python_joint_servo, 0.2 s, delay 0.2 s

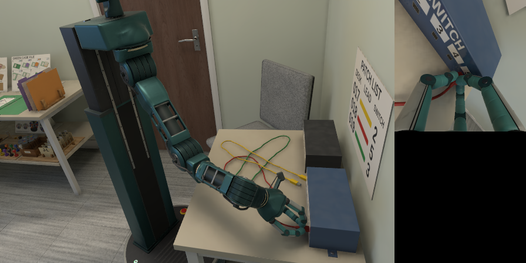R joints 17 39 63 44 -102 15, 679 -33 49, 70 30 -65, 63 -69 36, 3, tips 0 -14 151, -1 -1 145, -13 7 151. Torso joints 569. Base. Camera 867 -620 744, -58 64 -50, 79 60 -14
arm.servo_j([0.304, 0.672, 1.094, 0.774, -1.785, 0.262])
arm.gripper.move(0.003)
arm.move_thumb(0.000, -0.014, 0.151)
arm.move_index(-0.001, -0.001, 0.145)
arm.move_middle(-0.013, 0.007, 0.151)
torso.move(0.569)
base.move(0.000, 0.000, 0.000)

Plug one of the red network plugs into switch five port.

arm.servo_j([0.304, 0.673, 1.094, 0.774, -1.786, 0.263])
arm.move_thumb(0.000, 0.005, 0.140)
arm.move_index(-0.010, -0.006, 0.137)
arm.move_middle(0.011, -0.007, 0.134)
base.move(0.000, 0.000, -0.001)
